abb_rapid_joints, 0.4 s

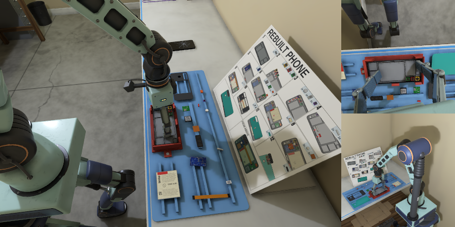R joints -29 16 -6 126 4 38 9, 366 157 30, -1 1 -100, -21 98 1, 113. Torso joints 307. Camera 369 -263 578, 4 63 -78, 99 -11 -3
MoveAbsJ [-29.4,15.9,-5.5,126.3,3.6,38.2,9.3], vmax, fine, tool0;
g_MoveTo 113.2;
Set_torso [306.9];

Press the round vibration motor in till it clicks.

MoveAbsJ [-29.4,16.1,-5.5,126.6,3.7,37.8,9.2], vmax, fine, tool0;
g_MoveTo 111.1;
Set_torso [305.8];
